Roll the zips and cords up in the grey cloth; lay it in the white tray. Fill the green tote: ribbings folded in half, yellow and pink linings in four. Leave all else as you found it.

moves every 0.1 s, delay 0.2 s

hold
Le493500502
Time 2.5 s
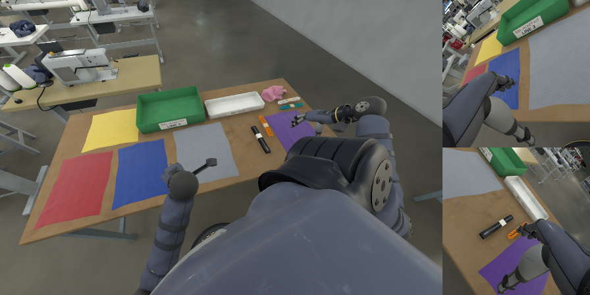C556 R592623353500600500436500577096t515488623i521606624m504606625r487607622l472604602e603603264 L464637305500600500564500423096t515512623i521394624m504394625r487393622l472396602e456630220 E460556

Le483498506
Le477497508
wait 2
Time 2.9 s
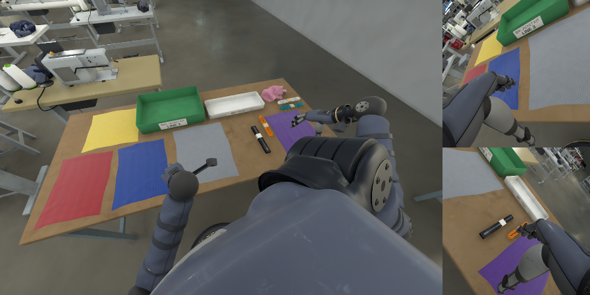C556 R592623353500600500436500577096t515488623i521606624m504606625r487607622l472604602e603603264 L464637305500600500564500423096t515512623i521394624m504394625r487393622l472396602e450629222 E460556

hold
hold
B500500498
B500500493
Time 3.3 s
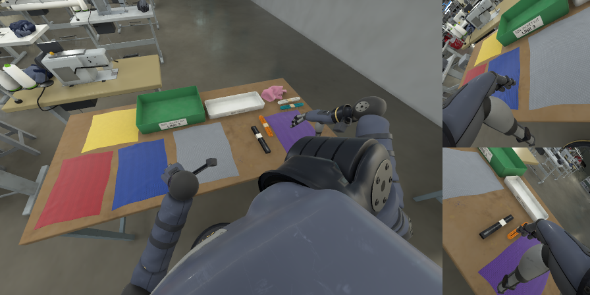C556 R591623353500600500436500577096t515488623i521606624m504606625r487607622l472604602e603603264 L464637305500600500564500423096t515512623i521394624m504394625r487393622l472396602e449629223 E460556

B500500485
B500500477
R501500499 B500500469
B500500462
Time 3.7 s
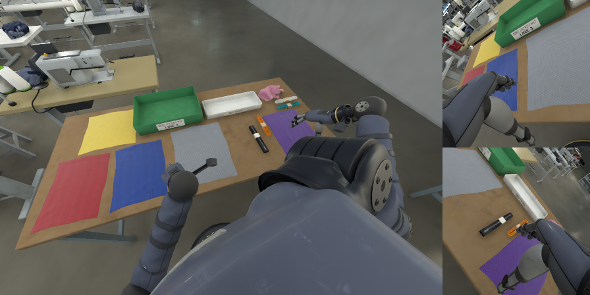C556 R592623353500600500436500577096t515488623i521606624m504606625r487607622l472604602e603603265 L464637305500600500564500423096t515512623i521394624m504394625r487393622l472396602e449629222 E460556

B500500455
B500500449
R501500499 L501500500 B500500443
B500500438
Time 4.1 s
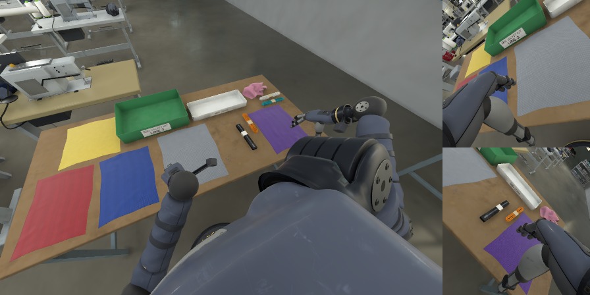C556 R592623353500600500436500577096t515488623i521606624m504606625r487607622l472604602e603603263 L464637305500600500564500423096t515512623i521394624m504394625r487393622l472396602e449629223 E460556

B500500432
B500500428
B500500424
B500500421
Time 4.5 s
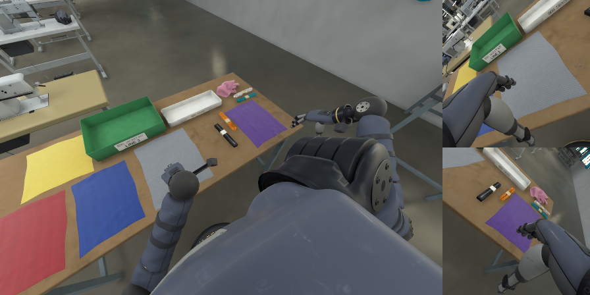C556 R592623353500600500436500577096t515488623i521606624m504606625r487607622l472604602e603603263 L464637305500600500564500423096t515512623i521394624m504394625r487393622l472396602e449629223 E460556

B500500418
R501499499 B500500416
B500500415
B500500414
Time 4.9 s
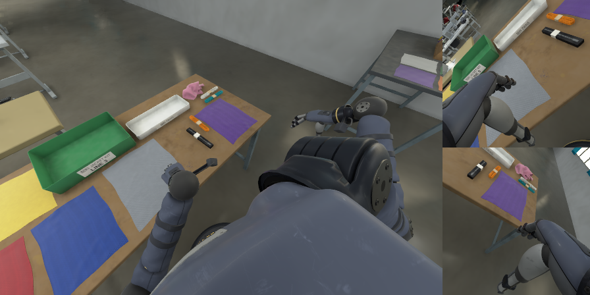C556 R592623353500600500436500577096t515488623i521606624m504606625r487607622l472604602e603603263 L464637305500600500564500423096t515512623i521394624m504394625r487393622l472396602e449629223 E460556

B500500415
B500500416
B500500418
R499500500 B500500420
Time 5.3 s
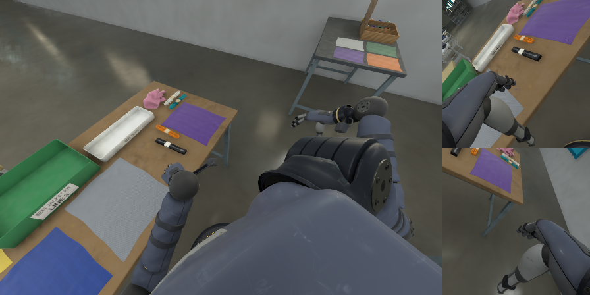C556 R592623353500600500436500577096t515488623i521606624m504606625r487607622l472604602e603603263 L464637305500600500564500423096t515512623i521394624m504394625r487393622l472396602e449629223 E460556

B500500423
B500500427
B500500432
B500500437
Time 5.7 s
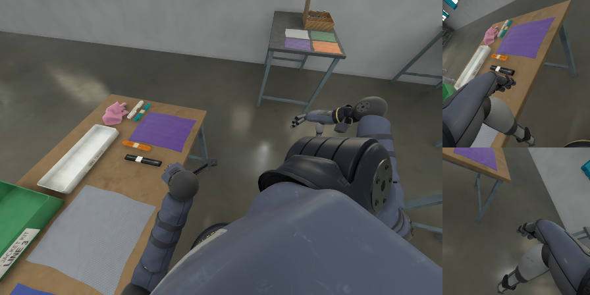C556 R592623353500600500436500577096t515488623i521606624m504606625r487607622l472604602e603603263 L464637305500600500564500423096t515512623i521394624m504394625r487393622l472396602e449629223 E460556

B500500443
B500500449
R499500500 B500500456
B500500462
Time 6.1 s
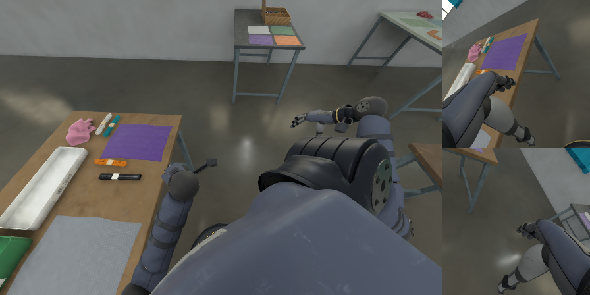C556 R592623353500600500436500577096t515488623i521606624m504606625r487607622l472604602e603603263 L464637305500600500564500423096t515512623i521394624m504394625r487393622l472396602e449629223 E460556

R499500501 B500500470
L499500500 B500500477
R499499500 B500500485
R498499500 L499500499 B500500493
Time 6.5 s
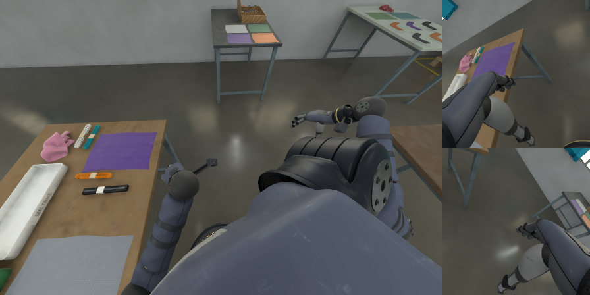C556 R592624353500600500436500577096t515488623i521606624m504606625r487607622l472604602e603603264 L464637305500600500564500423096t515512623i521394624m504394625r487393622l472396602e449629223 E460556

L499500499 B505500499
B518500500
B533500500
B546500500
